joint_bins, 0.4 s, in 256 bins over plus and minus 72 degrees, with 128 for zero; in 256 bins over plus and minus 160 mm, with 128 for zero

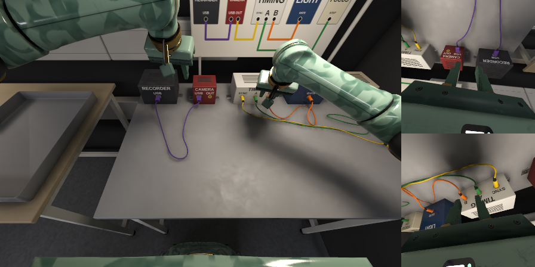R joints 78 40 -64 98 81 -111 102, 620 -250 111, 50 -16 -85, 30 95 -1, 32. L joints 110 23 -89 91 108 -99 90, 592 68 211, 42 -6 -90, 16 99 1, 36. Torso joints 285. Base. Head 0 52. Camera 163 0 463, 61 0 -79, 0 -100 0

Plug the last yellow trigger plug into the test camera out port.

130 146 126 135 142 107 172 75 130 137 132 133 133 127 117 83 128 128 128 128 128 128
